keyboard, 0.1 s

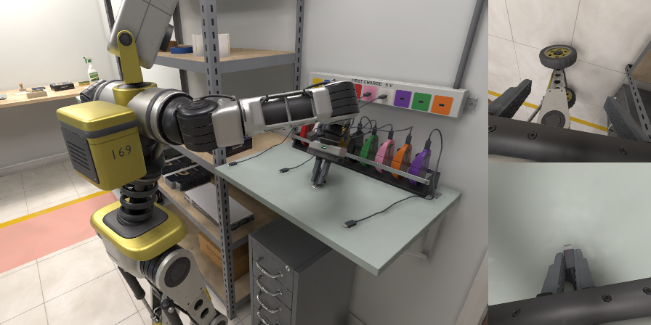R 226 466 831, -28 92 -27, -70 0 71, 15. L -459 885 1010, 9 92 -38, 80 16 58, 110. Base. Camera 1408, -1 43 90, 100 3 0

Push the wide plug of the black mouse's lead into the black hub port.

R> r14 x15
